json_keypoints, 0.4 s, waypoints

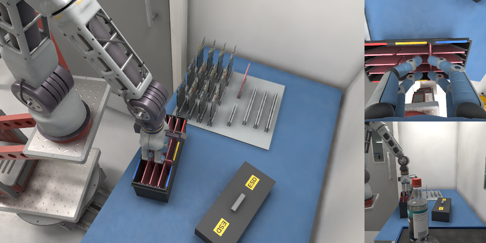R 631 -93 144, 1 -1 -100, -9 -100 1, 10, tips 18 -14 147, 18 13 146, -18 12 146, -18 -14 147. Base. Camera 763 -469 916, -8 54 -84, 99 14 0
{"arm": {"points": [629.6, -91.7, 263.7, 632.0, -77.8, 143.5, 629.2, -108.1, 143.8], "thumb": [18.4, -13.6, 146.7], "index": [18.4, 12.9, 146.0], "middle": [-18.4, 12.4, 146.1], "ring": [-18.4, -13.8, 146.7]}, "base": [0.0, 0.0, 0.000]}

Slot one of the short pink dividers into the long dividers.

{"arm": {"points": [629.5, -91.8, 245.5, 632.0, -76.8, 125.3, 629.0, -109.0, 125.6], "index": [18.4, 14.8, 147.0], "middle": [-18.4, 15.4, 147.1], "ring": [-18.4, -13.4, 146.7]}}
